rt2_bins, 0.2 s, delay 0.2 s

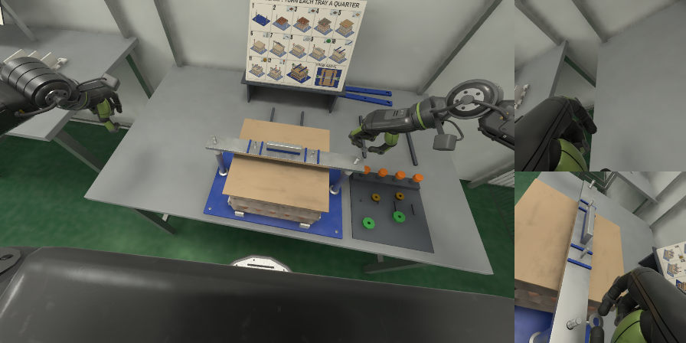R 451 -247 971, -1 0 -100, 41 91 -1, 6, tips 18 31 107, 19 60 109, 7 45 63, -10 43 56, -22 41 51. L 464 439 992, 0 0 -100, -94 -33 0, 28, tips 16 -17 107, 16 -77 108, 7 -43 74, -10 -40 66, -21 -40 59. Base. Camera 91 9 1414, 50 5 -86, 10 -99 0

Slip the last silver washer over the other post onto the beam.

0 128 128 128 128 128 128 255 128 128 128 128 128 128 128 128 128 128 128 128 128 128 128 128 128 128 128 128 128 180 128 128 128 128 128 128 128 128 128 128 128 128 128 128 128 128 128 128
